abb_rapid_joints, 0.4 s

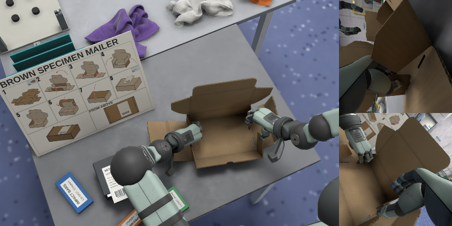R joints 135 22 35 134 21 34 -17, 449 -70 139, 13 15 -98, 92 34 17, 44, tips 13 1 105, 17 58 106, 3 58 105, -10 58 102. L joints 110 19 7 100 -42 5 -114, 525 98 28, 52 -16 -84, 1 98 -18, 0, tips 7 -35 103, 18 -43 105, 2 -44 104, -10 -46 101. Torso joints 695. Base. Camera 78 274 1287, 39 -9 -92, -27 -96 -2
T_ROB_R: MoveAbsJ [134.6,22.0,34.9,133.7,21.1,34.1,-17.3], vmax, fine, tool0;
T_ROB_R: g_MoveTo 44.3;
T_ROB_R: Set_thumb [12.7,1.4,104.8];
T_ROB_R: Set_index [17.3,58.4,105.5];
T_ROB_R: Set_middle [3.3,58.3,105.4];
T_ROB_R: Set_ring [-10.3,58.0,102.0];
T_ROB_L: MoveAbsJ [109.9,18.7,6.6,99.7,-41.7,4.9,-114.0], vmax, fine, tool0;
T_ROB_L: g_MoveTo 0.0;
T_ROB_L: Set_thumb [6.6,-34.5,102.9];
T_ROB_L: Set_index [18.0,-43.1,105.2];
T_ROB_L: Set_middle [1.7,-44.3,104.1];
T_ROB_L: Set_ring [-10.0,-45.9,100.6];
Set_torso [695.1];
Set_base [0.0,0.0,0.0];

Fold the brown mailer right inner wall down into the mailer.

T_ROB_R: MoveAbsJ [131.3,36.7,24.1,125.6,-3.0,5.8,-65.8], vmax, fine, tool0;
T_ROB_R: g_MoveTo 34.8;
T_ROB_R: Set_thumb [12.5,10.9,104.5];
T_ROB_R: Set_index [17.3,56.3,105.5];
T_ROB_R: Set_middle [3.3,56.6,105.3];
T_ROB_R: Set_ring [-10.3,57.4,102.0];
T_ROB_L: MoveAbsJ [109.0,18.5,6.8,98.6,-41.5,4.1,-113.4], vmax, fine, tool0;
T_ROB_L: Set_thumb [17.5,-64.3,86.1];
T_ROB_L: Set_index [16.1,-28.3,98.0];
T_ROB_L: Set_middle [4.1,-34.6,98.2];
T_ROB_L: Set_ring [-9.2,-40.5,98.4];
Set_base [0.0,0.1,0.0];
